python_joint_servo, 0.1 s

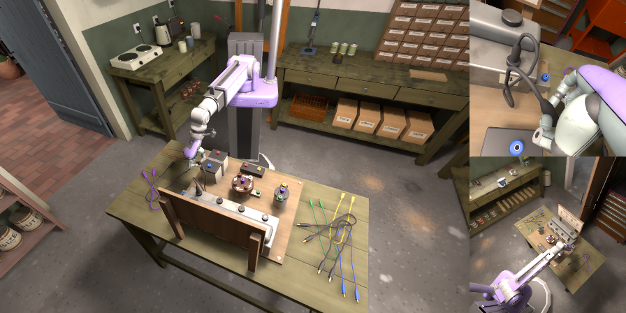R joints 17 90 46 -3 -61 29, 650 -161 1000, 0 24 -97, 76 -64 -16, 0, tips 18 35 104, 19 60 104, 7 33 70, -8 28 64, -17 31 56. Torso joints 706. Base. Camera 1309 93 1762, -69 -9 -72, -10 99 -2
arm.servo_j([0.289, 1.577, 0.046, -0.058, -1.062, 0.502])
arm.gripper.move(0.000)
arm.move_thumb(0.018, 0.035, 0.104)
arm.move_index(0.019, 0.060, 0.104)
arm.move_middle(0.007, 0.033, 0.070)
arm.move_ring(-0.008, 0.028, 0.064)
arm.move_little(-0.017, 0.031, 0.056)
torso.move(0.706)
base.move(0.000, 0.000, 0.000)

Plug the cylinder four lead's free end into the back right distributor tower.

arm.servo_j([0.271, 1.583, 0.047, 0.121, -1.001, 0.433])
arm.move_thumb(0.019, 0.046, 0.097)
arm.move_index(0.021, 0.049, 0.098)
arm.move_middle(0.007, 0.032, 0.070)
arm.move_ring(-0.008, 0.028, 0.063)
arm.move_little(-0.016, 0.031, 0.058)
